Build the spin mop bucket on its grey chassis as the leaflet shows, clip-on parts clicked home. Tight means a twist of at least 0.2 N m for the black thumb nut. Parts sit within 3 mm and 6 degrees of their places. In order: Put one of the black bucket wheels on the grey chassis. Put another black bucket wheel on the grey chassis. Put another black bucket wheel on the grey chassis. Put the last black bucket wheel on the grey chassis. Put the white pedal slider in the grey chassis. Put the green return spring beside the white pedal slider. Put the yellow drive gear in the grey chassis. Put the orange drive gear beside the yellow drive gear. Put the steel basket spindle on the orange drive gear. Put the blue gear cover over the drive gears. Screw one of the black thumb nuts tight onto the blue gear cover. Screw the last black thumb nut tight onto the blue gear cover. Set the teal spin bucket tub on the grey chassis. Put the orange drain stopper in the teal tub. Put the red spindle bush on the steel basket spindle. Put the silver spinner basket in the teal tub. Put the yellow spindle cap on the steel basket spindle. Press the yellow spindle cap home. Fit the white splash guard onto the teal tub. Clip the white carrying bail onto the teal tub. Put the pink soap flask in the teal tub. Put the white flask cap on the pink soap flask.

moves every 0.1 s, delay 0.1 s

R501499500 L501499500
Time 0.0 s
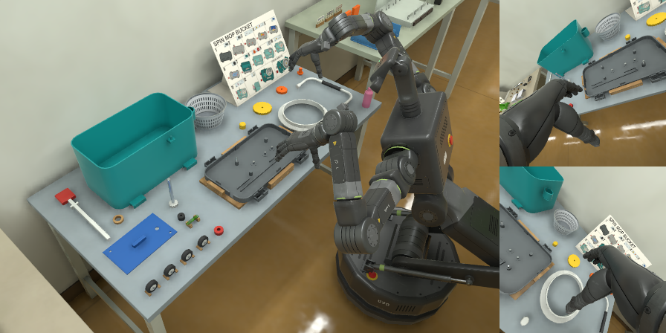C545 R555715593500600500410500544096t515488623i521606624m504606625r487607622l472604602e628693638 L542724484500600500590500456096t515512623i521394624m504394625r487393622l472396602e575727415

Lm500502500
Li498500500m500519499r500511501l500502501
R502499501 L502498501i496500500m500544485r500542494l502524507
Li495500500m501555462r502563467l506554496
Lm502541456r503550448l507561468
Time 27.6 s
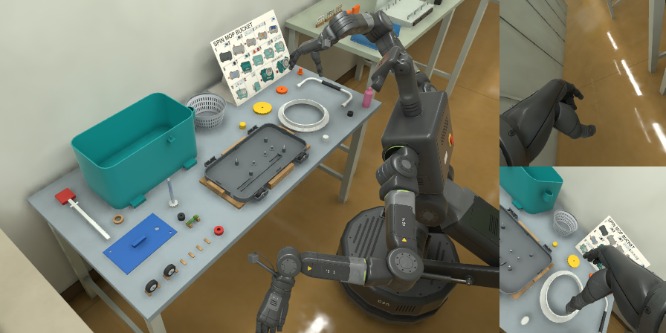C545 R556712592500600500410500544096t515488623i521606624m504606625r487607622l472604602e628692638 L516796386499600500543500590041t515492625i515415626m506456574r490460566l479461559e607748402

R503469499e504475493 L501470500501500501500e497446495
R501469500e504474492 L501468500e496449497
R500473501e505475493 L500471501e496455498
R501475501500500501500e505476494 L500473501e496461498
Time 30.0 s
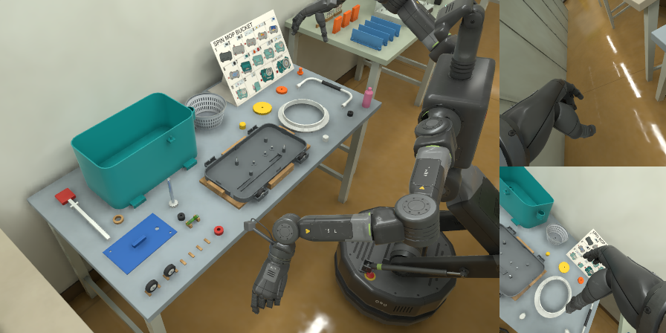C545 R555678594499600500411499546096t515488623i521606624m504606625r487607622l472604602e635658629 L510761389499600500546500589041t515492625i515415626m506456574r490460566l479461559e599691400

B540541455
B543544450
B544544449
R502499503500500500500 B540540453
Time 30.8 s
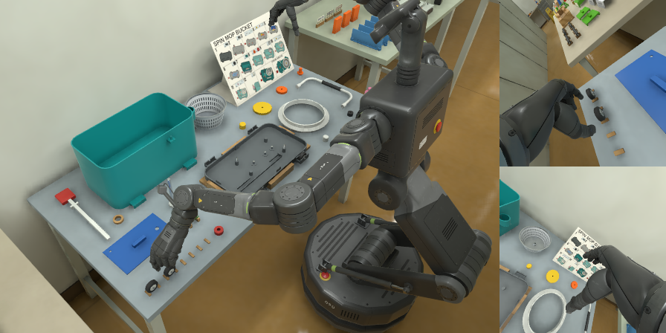C545 R533679609500600500424500566096t515488623i521606624m504606625r487607622l472604602e622658624 L442763420501600500565500576041t515492625i515415626m506456574r490460566l479461559e533691410

hold
hold
hold
hold
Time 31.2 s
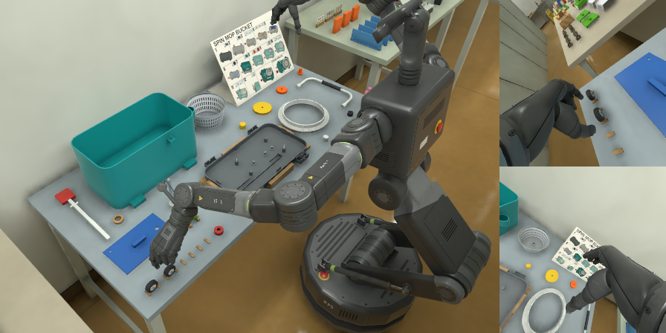C545 R536678609499600500425500566096t515488623i521606624m504606625r487607622l472604602e622658624 L443761420500600500565500576041t515492625i515415626m506456574r490460566l479461559e531691410

hold
hold
hold
R503499500 L503509500
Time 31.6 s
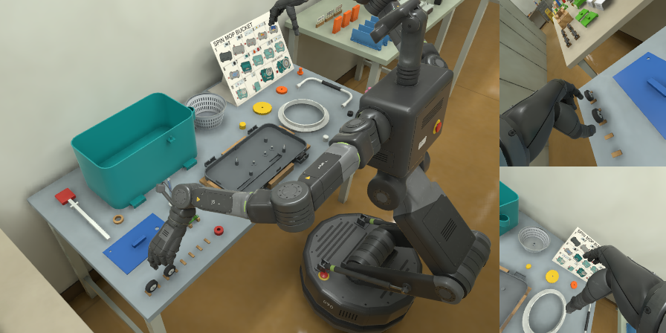C545 R534678609500600500425500566096t515488623i521606624m504606625r487607622l472604602e621658624 L442763420500600500565500576041t515492625i515415626m506456574r490460566l479461559e530691411

R501499500 L502520499
L501518499
L501506500
hold
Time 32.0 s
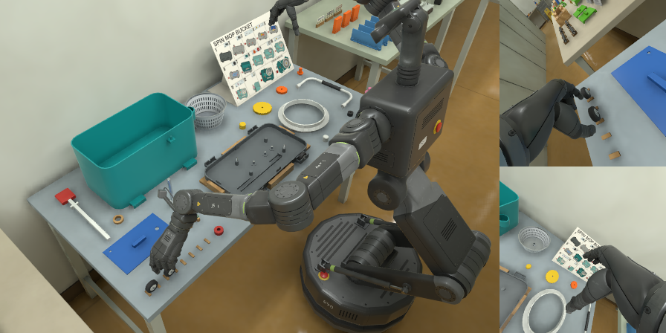C545 R534679609500600500425500566096t515488623i521606624m504606625r487607622l472604602e621658624 L442769420500600500565500576041t515492625i515415626m506456574r490460566l479461559e529692412

hold
hold
hold
hold
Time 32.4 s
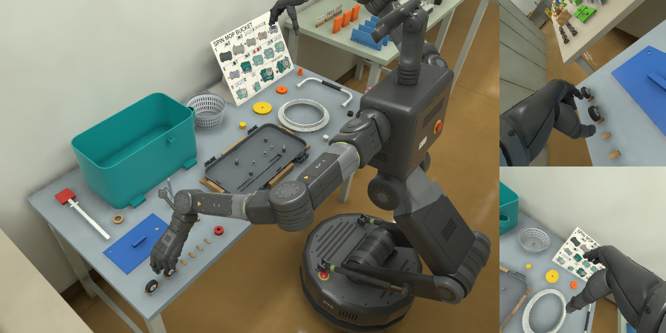C545 R534678609500600500425500566096t515488623i521606624m504606625r487607622l472604602e621658624 L443768420500600500565500576041t515492625i515415626m506456574r490460566l479461559e529692412

hold
hold
R502499500 L501498500
hold
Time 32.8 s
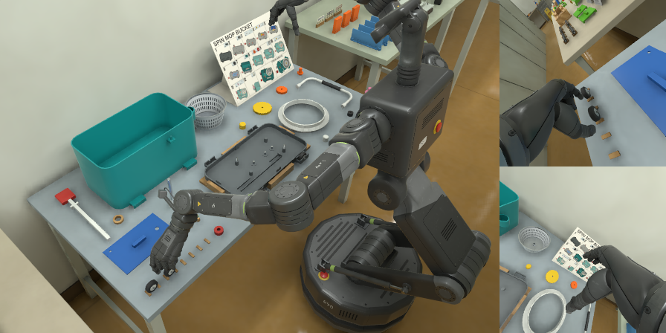C545 R534678609500600500425500566096t515488623i521606624m504606625r487607622l472604602e621658624 L443769420500600500565500576041t515492625i515415626m506456574r490460566l479461559e529692412

hold
hold
hold
L501507500
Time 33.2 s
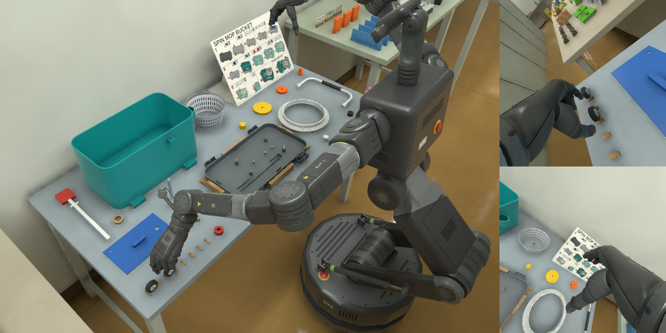C545 R534678609500600500425500566096t515488623i521606624m504606625r487607622l472604602e621658624 L443769420500600500565500576041t515492625i515415626m506456574r490460566l479461559e529692412

L501515500t500496500i500504500
L501519501
L500515501t500496500i500504500
L501510500t500497500i500504500
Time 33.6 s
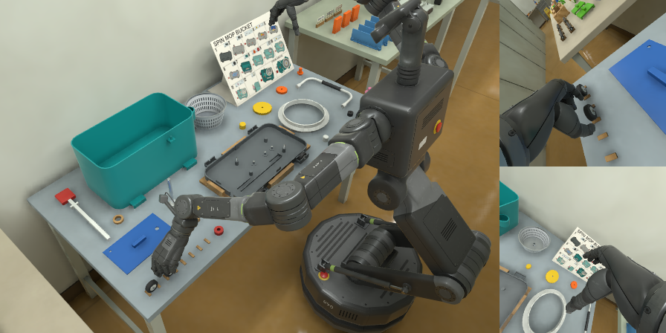C545 R534678609500600500425500566096t515488623i521606624m504606625r487607622l472604602e621658624 L443775420500600500565500576037t515489625i515418626m506456574r490460566l479461559e528693413

L502505499t500497500i500505500
Lt500497500i500505500
Lt500496500i500505500
Lt500496500i500506500
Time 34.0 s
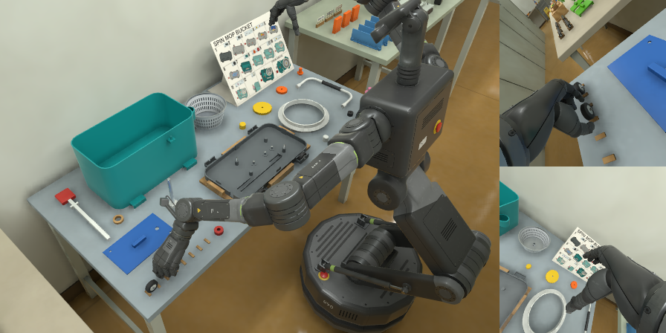C545 R534678609500600500425500566096t515488623i521606624m504606625r487607622l472604602e621658624 L443777420500600500565500576031t515486625i515423626m506456574r490460566l479461559e527694414

Lt500496500i500506500
Lt500495500i500506500
Lt500495500i500506500
Lt500495500i500504500
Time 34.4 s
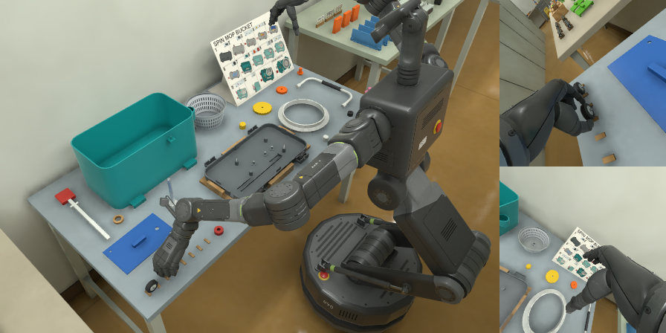C545 R534678609500600500425500566096t515488623i521606624m504606625r487607622l472604602e621658624 L443777420500600500565500576023t515481625i515429626m506456574r490460566l479461559e527694414

Lt500497499i500505499
Lt500493498i500509497m501500498r500500498l500500498
Lt500489497i501513496m501500497r500500497
Lt501488498m500500497l501500497
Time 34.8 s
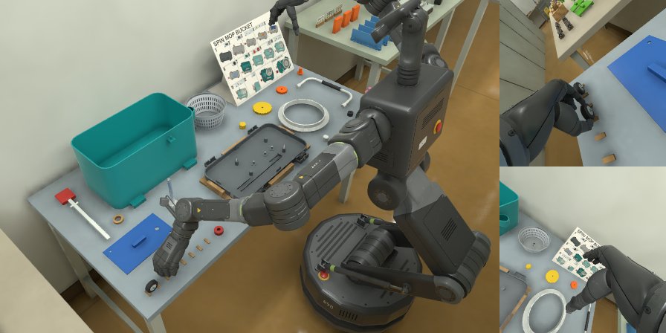C545 R534678609500600500425500566096t515488623i521606624m504606625r487607622l472604602e621658624 L443777420500600500565500576021t515480624i515431625m506456573r490460565l479461558e527694414

Lt501487498m500500497r500500497
L501498501m500500497r500500497l501499497
Lm500500497
Lm500500497r500500497l500500498
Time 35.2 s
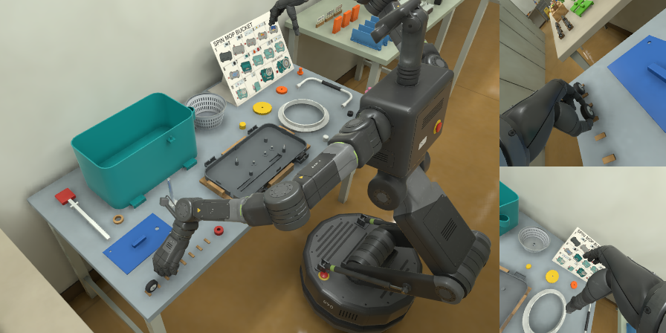C545 R534678609500600500425500566096t515488623i521606624m504606625r487607622l472604602e621658624 L443777420500600500565500576021t515480624i515432625m507456569r490460561l479460555e527694414

Lt501488498m500500497l500500498
L501491501m500500497r500499497l500500498
L502479502
L507470513m500500497r500499498l500499498
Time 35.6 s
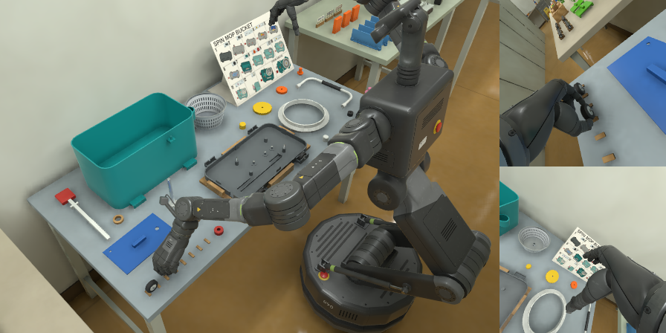C545 R534678609500600500425500566096t515488623i521606624m504606625r487607622l472604602e621658624 L443775421500600500565500576021t515480624i515432625m507456565r490460558l479460553e527694414

L514468529
L520476544
L522485551m500499499r500498499l500499499
L523493554
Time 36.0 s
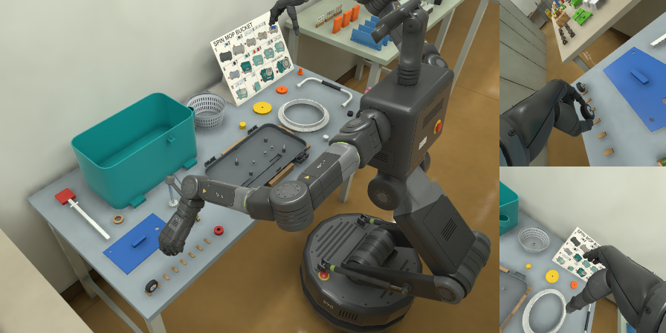C545 R534678609500600500425500566096t515488623i521606624m504606625r487607622l472604602e621658624 L448765433500600500565500576021t515480624i515432625m507456563r490459557l478459551e529692412

L523495555
L523496554
L523497555
L524497554
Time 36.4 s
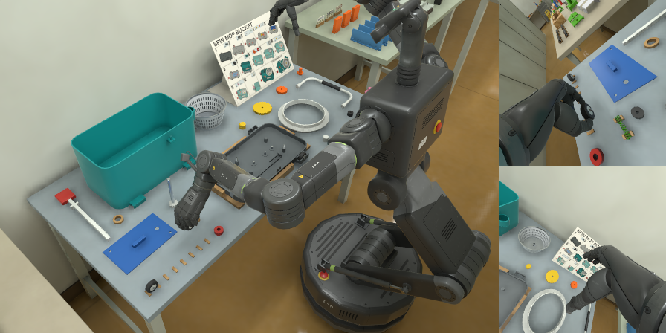C545 R534678609500600500425500566096t515488623i521606624m504606625r487607622l472604602e621658624 L457763455500600500565500576021t515480624i515432625m507455562r490457556l478458550e525695415

L524497555
L523496554e479513528
L523496555e478512532
L523496554
